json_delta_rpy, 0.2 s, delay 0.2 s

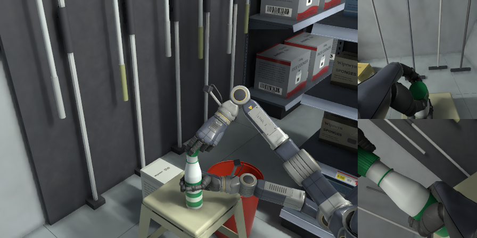R 673 235 571, 20 98 3, 98 -20 6, 13, tips 17 24 122, 17 59 123, 4 46 122, -11 55 119, -28 65 108. L 662 199 723, 51 14 -85, 26 -97 0, 35, tips 15 -20 125, 24 -70 126, 7 -71 125, -10 -43 56, -22 -42 51. Camera -23 996 1415, 60 -64 -48, -74 -67 -2

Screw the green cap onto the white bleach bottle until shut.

{"right": {"grip": 0.00}, "left": {"position": {"x": 0.6, "y": 0.3, "z": -6.7}, "rotation": {"roll": -1.0, "pitch": 4.1, "yaw": 0.0}, "grip": 0.21, "thumb": {"thumb_x": 0.3, "thumb_y": -2.7, "thumb_z": -1.9}, "middle": {"middle_x": -0.1, "middle_y": 1.7, "middle_z": -1.9}}}
